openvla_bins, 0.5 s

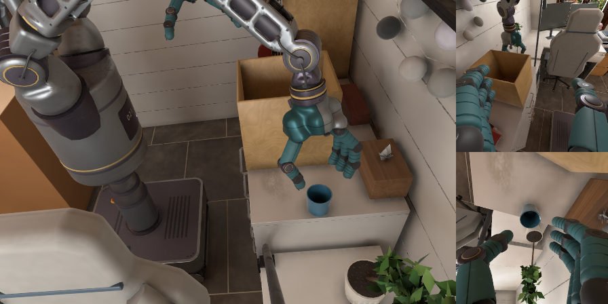R 255 55 928, 26 79 55, 92 -38 11, 97, tips 0 -64 232, 37 61 234, 0 61 234, -37 61 234. L -81 -428 1112, 30 88 -36, -95 30 -6, 202, tips 0 120 232, 37 -117 234, 0 -117 234, -37 -117 234. Camera 889, -13 -70 -70

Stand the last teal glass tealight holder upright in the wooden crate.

133 153 149 124 128 129 123 128 128 128 128 128 128 128 128 128 128 128 128 128 128 128 128 128 128 255 128 128 128 128 128 128 128 128 128 128 128 128
